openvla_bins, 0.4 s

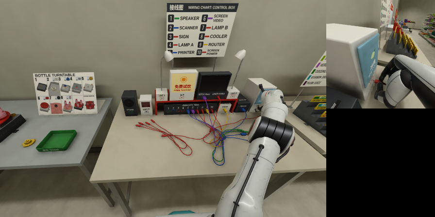R 731 20 948, -1 40 92, 100 -2 3, 0, tips 25 51 154, 26 78 157, 9 65 88, -14 61 79, -31 60 72. Base. Head -3 37. Camera 622, 0 -80 -60

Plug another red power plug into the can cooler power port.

128 124 133 128 128 128 0 128 128 128 128 128 128 128 128 128 128 128 128 128 128 128 128 128 128 128 128
